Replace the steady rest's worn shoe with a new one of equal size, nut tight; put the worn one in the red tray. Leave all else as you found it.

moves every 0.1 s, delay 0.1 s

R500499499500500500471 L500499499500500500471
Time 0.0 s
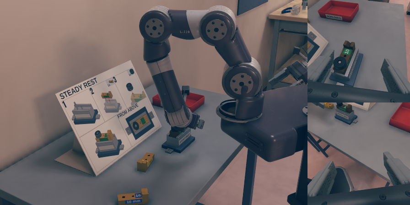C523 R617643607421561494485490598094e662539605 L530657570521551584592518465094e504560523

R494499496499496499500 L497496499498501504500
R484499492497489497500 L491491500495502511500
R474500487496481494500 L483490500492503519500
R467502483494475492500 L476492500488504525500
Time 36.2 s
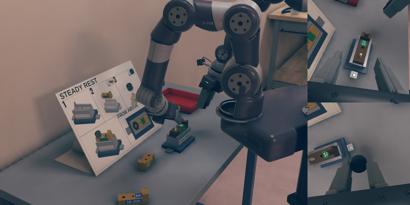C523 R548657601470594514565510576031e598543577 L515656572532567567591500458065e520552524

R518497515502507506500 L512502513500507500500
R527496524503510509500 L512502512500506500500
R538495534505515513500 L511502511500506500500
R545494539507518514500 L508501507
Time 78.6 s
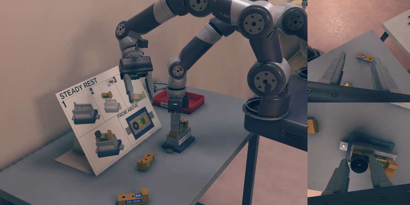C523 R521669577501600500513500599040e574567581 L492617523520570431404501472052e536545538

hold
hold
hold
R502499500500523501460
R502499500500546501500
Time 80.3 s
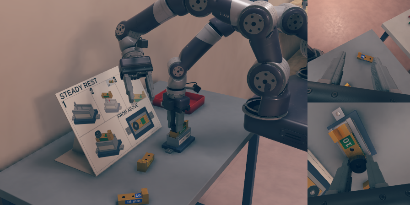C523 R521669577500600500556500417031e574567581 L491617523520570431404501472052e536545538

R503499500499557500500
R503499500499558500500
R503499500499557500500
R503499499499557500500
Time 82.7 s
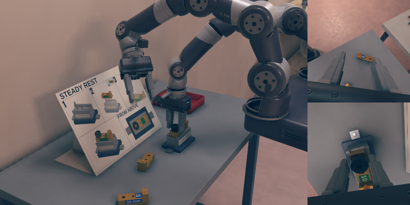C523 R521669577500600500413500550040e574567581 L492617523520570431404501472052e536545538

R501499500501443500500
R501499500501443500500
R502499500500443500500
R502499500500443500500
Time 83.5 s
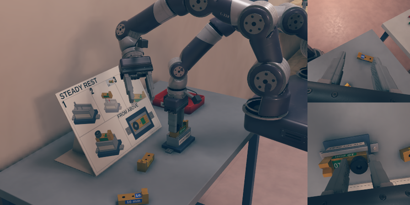C523 R521669577500600500459500409040e574567582 L492617523520570431404501472052e536545538

R502499500501443500500
R502499500500443500500
R501499500500443500500
R501499500500443500500
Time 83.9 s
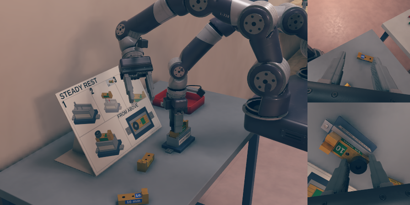C523 R521670577500600500540500408040e574567581 L492617523520570431404501472052e536545538

R501499500501442500500
R502499500501443500500
R502499500500443500500
R501499500500443500500
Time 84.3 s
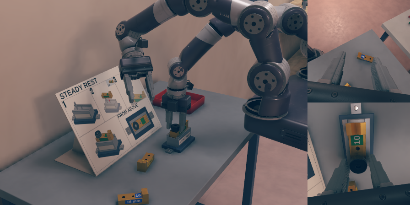C523 R521669577500600500595500468040e574567581 L492617523520570431404501472052e536545538

R501499501500443500500
R501499500500443501500
R501499500500443501500
R502499500501443500500
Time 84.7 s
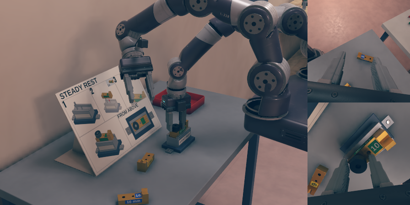C523 R521670577501600500587500549040e574567582 L492617523520570431404501472052e536545538

R502499500501443500500
R501499500500447500500
R501499500500466500500
R501499500500487500500
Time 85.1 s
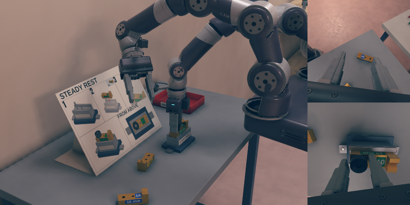C523 R521669577501600500524499597040e574567581 L492617523520570431404501472052e536545538

hold
hold
R502499500500524501460
R502499501500547501500
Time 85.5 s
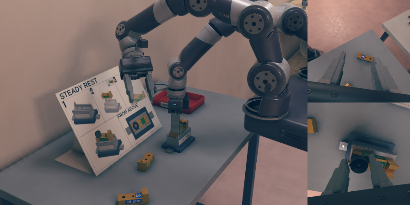C523 R521669577501600500512499599040e574567581 L492617523520570431404501472052e536545538

R502499500499557500500
R502499500499557500500
R502499500500557500500
R502499500500557501500
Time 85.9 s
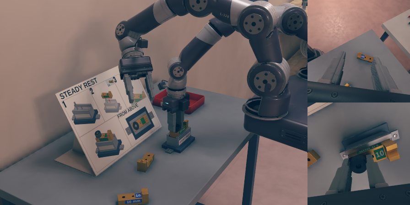C523 R521670577501600500576499564031e574567581 L491617523520570431404501472052e536545538

R502499500500557501500
R502499500499557501500
R502499500499557501500
R502499500500557500500
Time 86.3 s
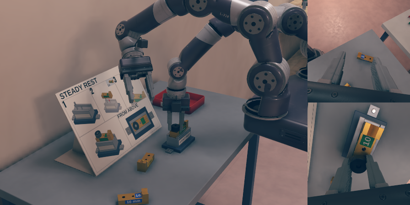C523 R521670577500600500599500487031e574567581 L491617523520570431404501472052e536545538

R502499500500558500500
R503499500500558500500
R503499500500557500500
R503499500500557501500
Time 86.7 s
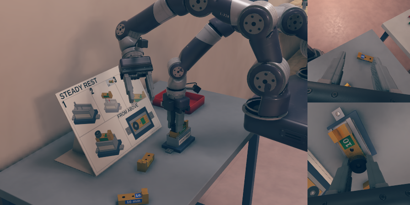C523 R521670577501600500556500417031e574567581 L491617523520570431404501472052e536545538

R503499500500557501500
R503499500499557500500
R503499500499557500500
R503499500499558500500
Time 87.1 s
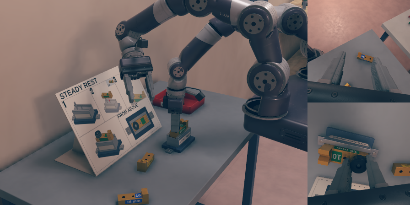C523 R521670577500600500477500403031e574567581 L491617523520570431404501472052e537545538

R503499499499557500500
R503499499499557500500
R503499499499557501500
R503499499499558501500
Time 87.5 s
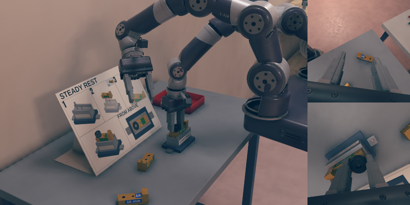C523 R521670577501600501412501452031e574567581 L491617523520570431404501472052e537545538

R502499499499558501500
R502499499499557501500
R502499499499557501500
R502499499499557501500
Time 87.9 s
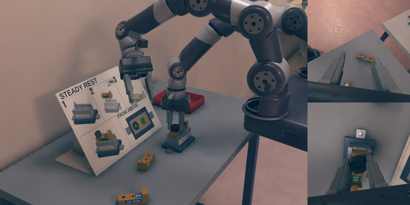C523 R521670577501600501406501533031e574567581 L492617523520570431404501472052e537545538

R502499499500558501500
R502499499500553501500
R502499499500534501500
hold
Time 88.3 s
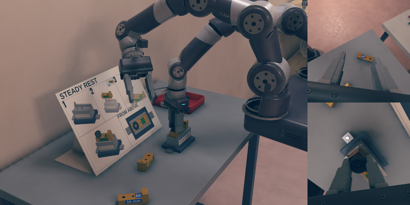C523 R521670577501600500459500591031e574567581 L491617523520570431404501472052e536545538

R502499499500502500500
hold
hold
R502499499500476500510
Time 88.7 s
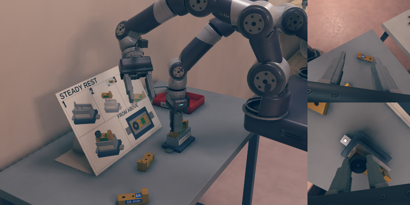C523 R521670577500600500471500596031e574567581 L492617523520570431404501472052e536545538

R502499500500453500509
R502499500500442500500
R501498500500442500500
R501499500500443500500
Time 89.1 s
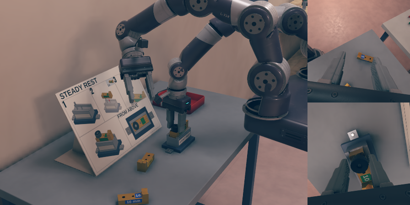C523 R521670577500600500419500559040e574567581 L492617523520570431404501472052e536545538

R501499500500443500500
R501499500500443500500
R501499500500443500500
R502499500500443500500
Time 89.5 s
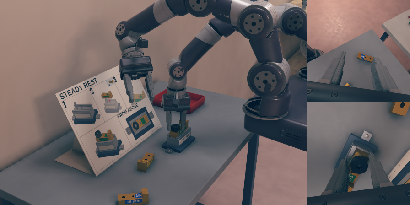C523 R521670577501600500402501479040e574567581 L492617523520570431404501472052e536545538

R502499500500443500500
R501499500500443500500
R501499500500443500500
R501499500500442500500
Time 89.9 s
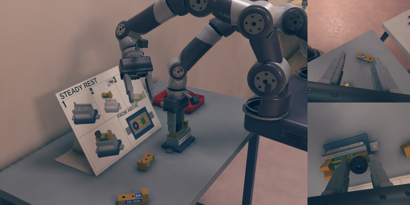C523 R521670577501600500449500414040e574567581 L492617523520570431404501472052e536545538

R502499500501443501500
R502499500501443501500
R502499500500443500500
R501499501500443499500
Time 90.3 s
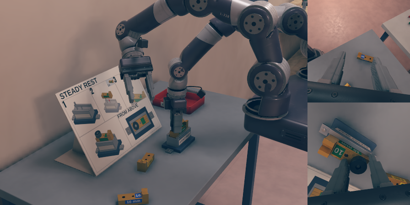C523 R521670577500600500530500405040e574567581 L492617523520570431404501472052e536545538

R501499501501443500500
R501499500501443500500
R502499499500443500500
R501499500500443500500
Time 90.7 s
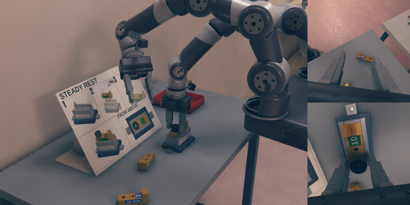C523 R521670577501600500591500458040e574567581 L492617523520570431404501472052e536545538

R501499501500443500500
R501499500500443500500
R502499500500442501500
R502499500500443501500
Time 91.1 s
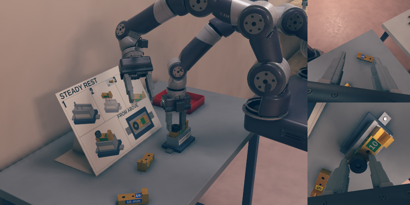C523 R521670577501600500592499540040e574567581 L492617523520570431404501472052e536545538

R501499500500443500500
R501499500501443500500
R501499500500447500500
R502499500500466500500
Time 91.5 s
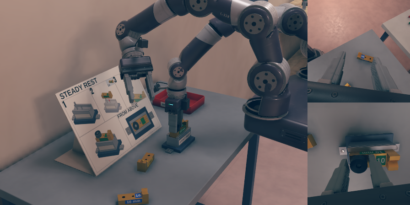C523 R521670577501600500533499595040e574567581 L492617523520570431404501472052e536545538

R501499500500487501500
hold
hold
R502499500500523500460
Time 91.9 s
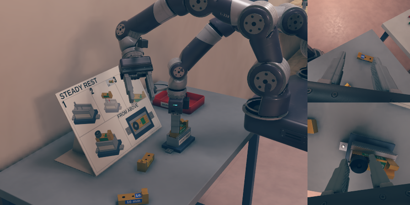C523 R521670577500600500513500599040e574567581 L492617523520570431404501472052e536545538

R502499500500547500500
R502499500499557500500
R502499500499557500500
R502499500499557500500
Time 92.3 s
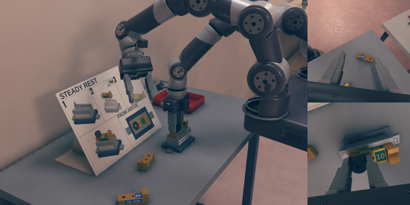C523 R521670577500600500569500572031e574567581 L491617523520570431404501472052e536545538

R502499500499557500500
R502499500499558500500
R502499500499558500500
R502499500500557501500
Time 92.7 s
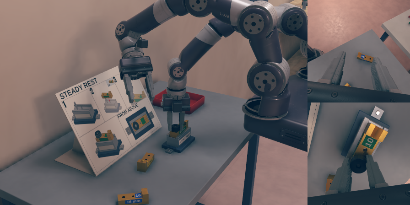C523 R521670577501600500600499497031e574567581 L491617523520570431404501472052e536545538

R502499500500557501500
R502499500500557501500
R503499500499557501500
R503499500499558501500
